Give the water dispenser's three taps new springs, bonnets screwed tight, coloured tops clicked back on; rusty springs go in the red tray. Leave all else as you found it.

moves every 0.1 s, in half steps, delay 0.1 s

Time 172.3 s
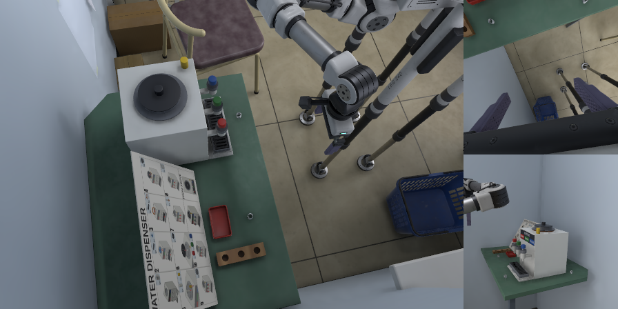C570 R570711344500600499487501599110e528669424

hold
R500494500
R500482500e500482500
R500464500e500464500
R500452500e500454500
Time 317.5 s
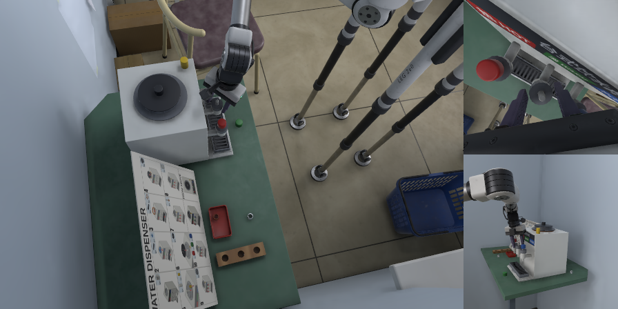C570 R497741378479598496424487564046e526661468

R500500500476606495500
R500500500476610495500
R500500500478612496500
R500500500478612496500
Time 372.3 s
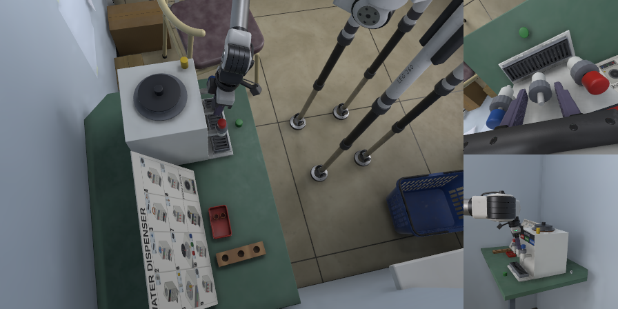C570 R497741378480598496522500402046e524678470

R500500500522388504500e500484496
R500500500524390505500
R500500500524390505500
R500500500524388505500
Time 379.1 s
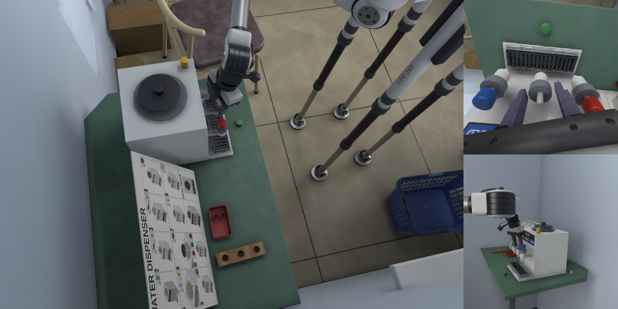C570 R497741378480598496566510426046e525676470

R500500500524388505500e500484496
R500500500524388503500
R500500500522388503500
R500498500522388504500
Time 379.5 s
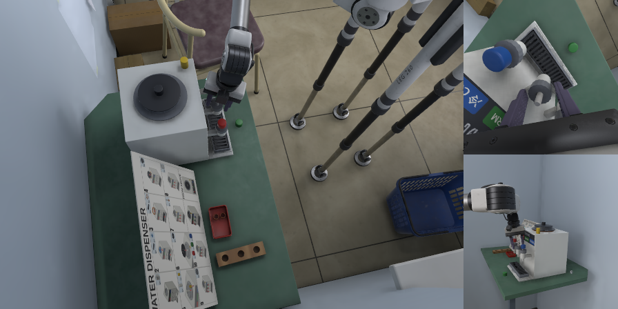C570 R497741378480598496598520500046e525672470

R500500500522390504500
R500500500524390505500
R500500500524388505500
R500500500524388505500
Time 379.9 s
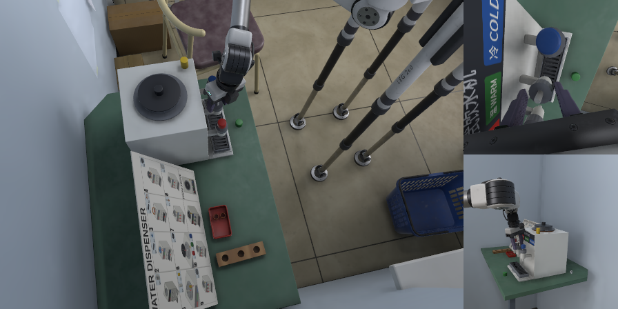C570 R497741378479598496573518566046e525669469

R500500500524388503500e500494500
R500500500524388503500
R500500500522390504500
R500500500522390504500
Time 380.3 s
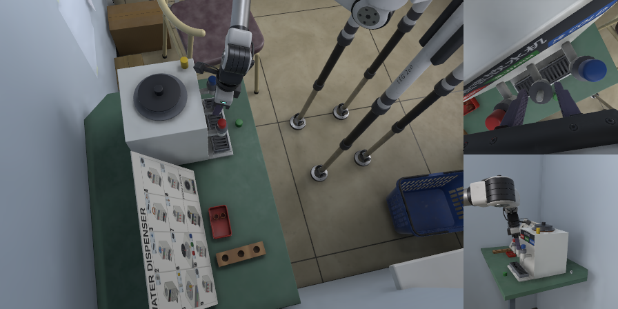C570 R497741378479598496490502599046e525666469

R500500500524388505500
R500500500524388505500
R500500500522396503500
R500500500514434502500
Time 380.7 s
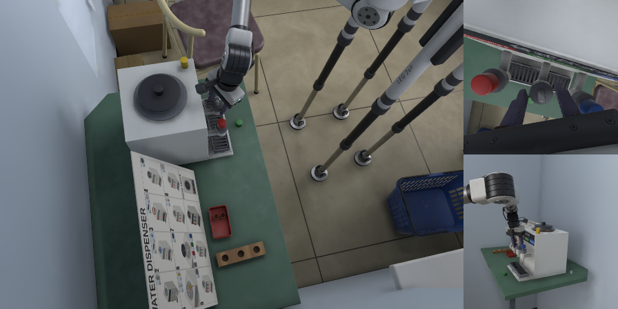C570 R497741378479598496428488568046e525664468

hold
hold
R500500500500500500477
hold
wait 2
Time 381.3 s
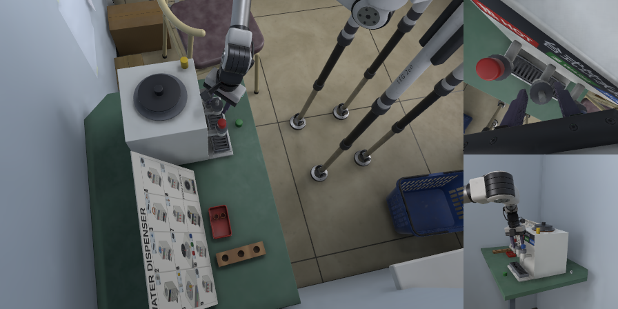C570 R497741378480598496416485552046e526663468

hold
hold
R500500500498508500500
R500500500490546499500
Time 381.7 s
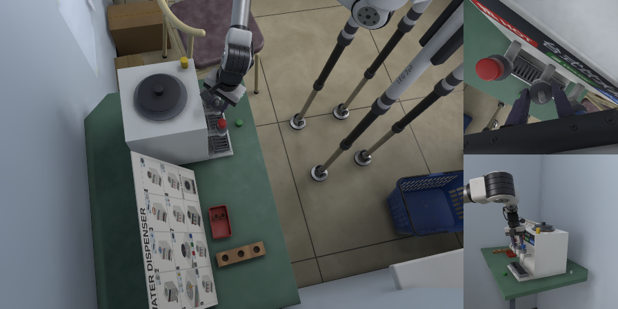C570 R497741378480598496417485554037e526663468

R500500500482586496500
R500500500478606496500e498518504
R500502500476610495500
R502502500476612495500
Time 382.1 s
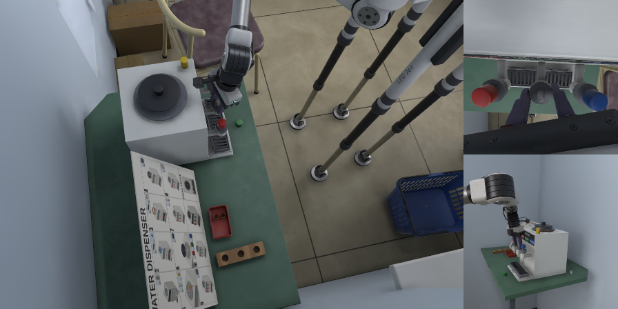C570 R497741378479598496462495593036e525664468

R502502498474612495500
R500500498474612495500
R500500498472612497500
R500500498472612497500
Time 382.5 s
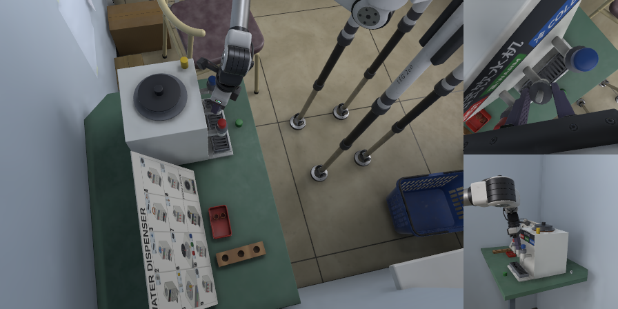C570 R497741379480598498551512585036e525667468

R500502498472612499500
R500502498474610499500
R500502498474610499500e501524508
R500502498474612499500
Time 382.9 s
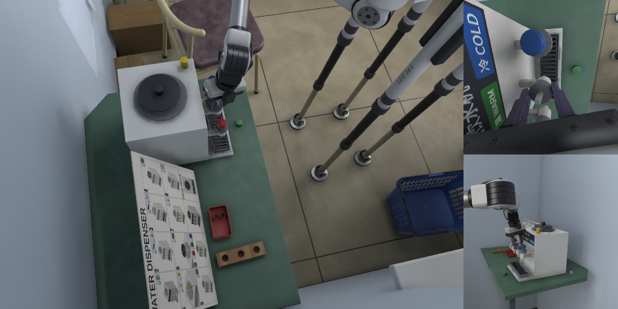C570 R497741379481598497596519519037e525671469

R500502498476612499500
R500502498476612499500
R498502498476612499500
R498502498476612497500e500524504
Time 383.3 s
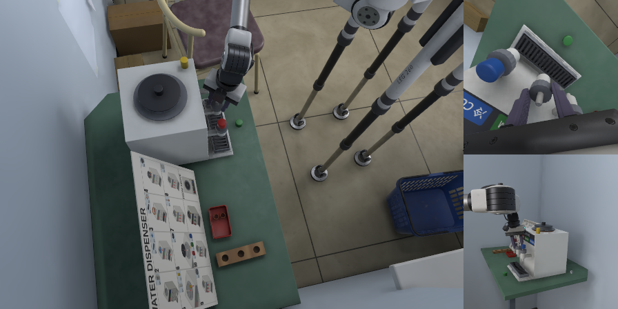C570 R497741379480598496584515448037e525673470

R498502498476610495500
R500504498476612495500
R500504500474612495500
R500504498474614495500
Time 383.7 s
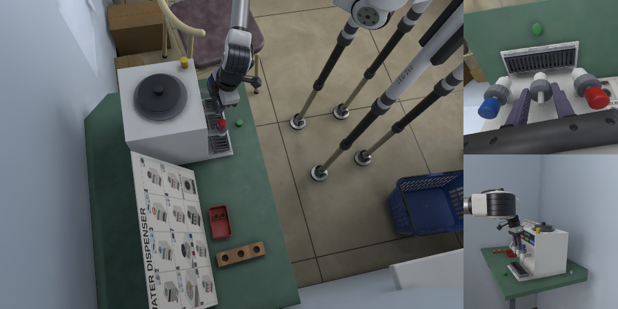C570 R497741378480598496510498401035e525679471

R500504498476614495500e498532500
R500504498476614495500
R498502500476606497500
R498502500482570498500
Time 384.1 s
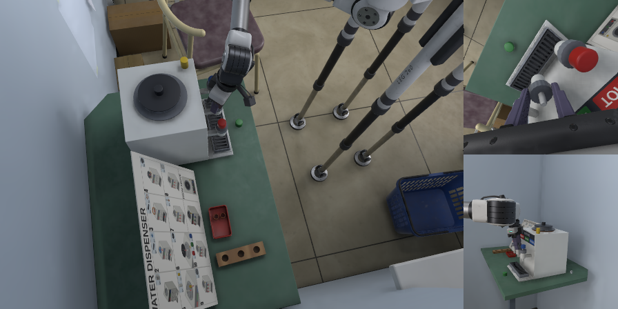C570 R498741378480598497444486418037e524683470

R498502500492530499500
hold
hold
R498504500498502500511
hold
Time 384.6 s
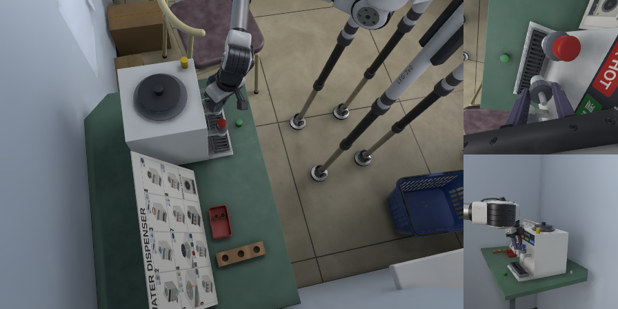C570 R498741378480598496428483433037e524685470

hold
R498502502
R500500502500494502500
R500498500508460503500
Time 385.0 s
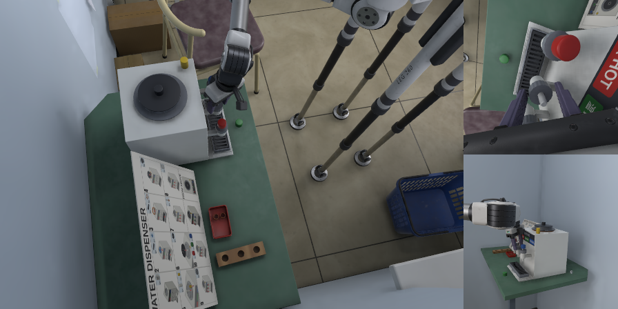C570 R497742378480598496428482433048e525685471

R500500500516422504500
R500500500520404504500
R500500500520402504500
R500498500520402504500
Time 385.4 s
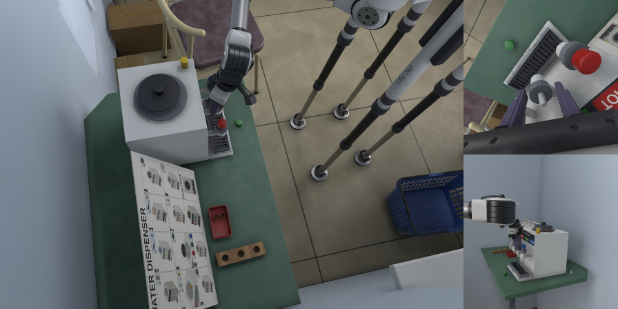C570 R497742378480598496466489407048e525682471

R500500500522400504500
R500500500522400503500
R500500500520402502500e500490500
R500500500520402504500
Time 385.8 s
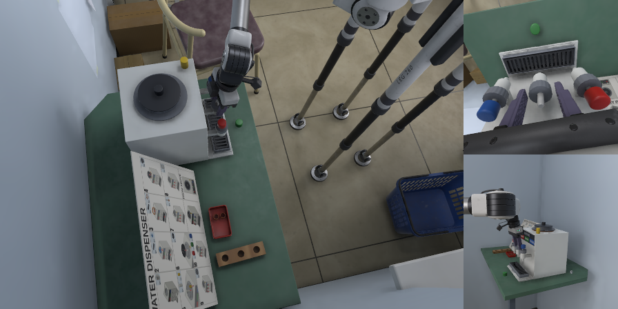C570 R497742378480598496545506411048e524677470

R500500500520400504500
R500500500520400504500
R500500500520402504500
R500500500520402504500
